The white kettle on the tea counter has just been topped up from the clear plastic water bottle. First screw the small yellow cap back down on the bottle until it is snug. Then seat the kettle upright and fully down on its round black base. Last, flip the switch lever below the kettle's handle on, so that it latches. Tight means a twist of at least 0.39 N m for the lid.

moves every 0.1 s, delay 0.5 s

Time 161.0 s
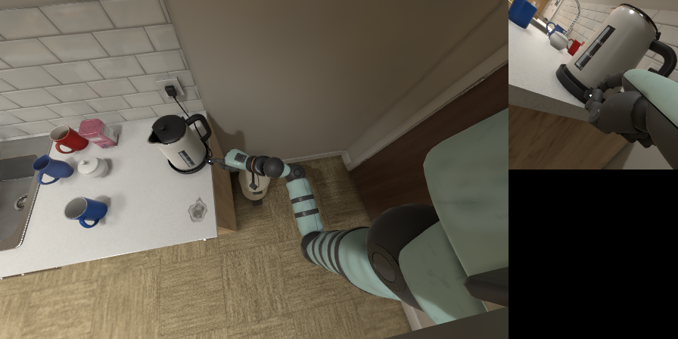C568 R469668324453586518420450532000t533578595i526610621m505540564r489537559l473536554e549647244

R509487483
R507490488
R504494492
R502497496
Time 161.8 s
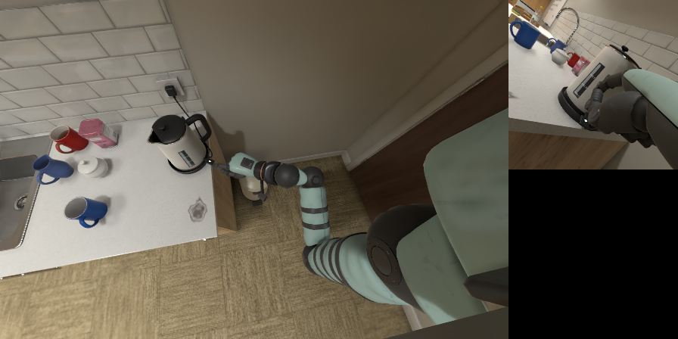C568 R476651310453586518420450532000t533578594i526610621m505540564r489537559l473536554e550646236

hold
hold
hold
hold
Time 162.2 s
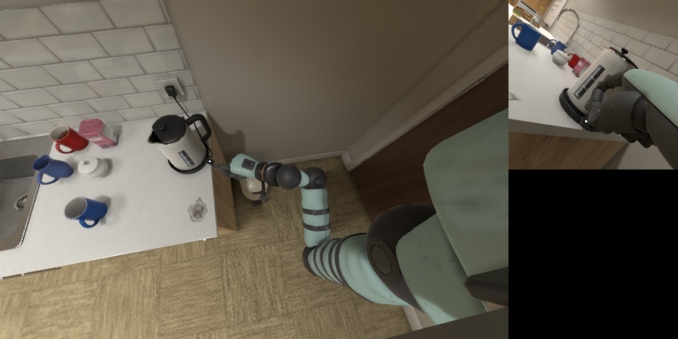C568 R477650309453586518420450532000t533578595i526610621m505540564r489537559l473536554e550646236

hold
hold
hold
hold
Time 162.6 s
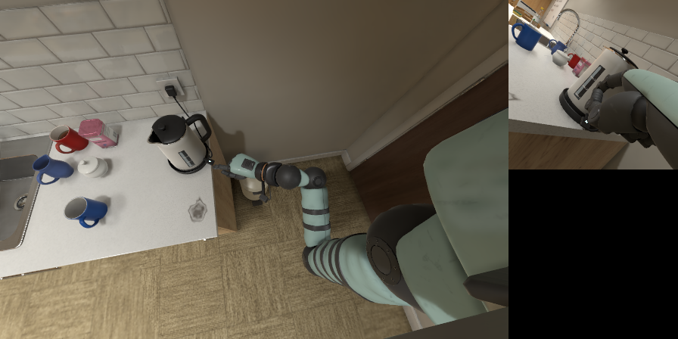C568 R477650309453586518420450532000t533578595i526610621m505540564r489537559l473536554e550646236

hold
hold
hold
hold
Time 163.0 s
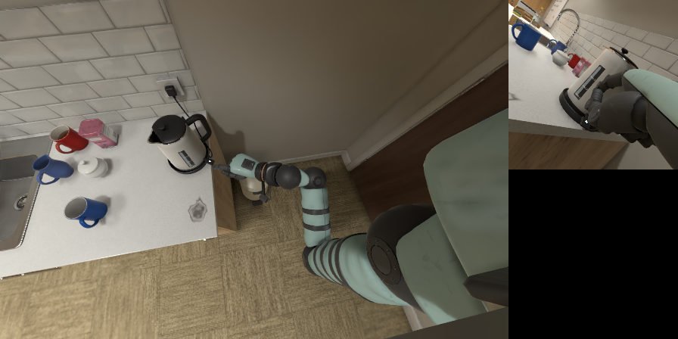C568 R477650309453586518420450532000t533578595i526610621m505540564r489537559l473536554e550646236

done
